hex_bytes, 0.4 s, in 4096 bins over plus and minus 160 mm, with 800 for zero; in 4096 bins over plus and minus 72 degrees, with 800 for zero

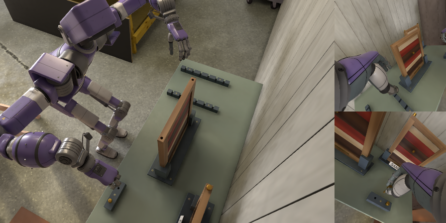R -215 910 268, 1 100 0, 91 -1 -42, 6, tips 15 39 124, 22 59 126, 3 60 126, -12 54 122. L 38 774 788, -1 92 -39, -58 31 76, 58, tips 15 -10 124, 21 -84 126, 4 -84 126, -13 -84 122. Base. Camera 1818, 0 85 53, 100 0 0

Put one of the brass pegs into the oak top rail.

87D829341800800800FFF80080080080080080080080080080080080080080080080080080063D800800800800800800800800800800800800800800800
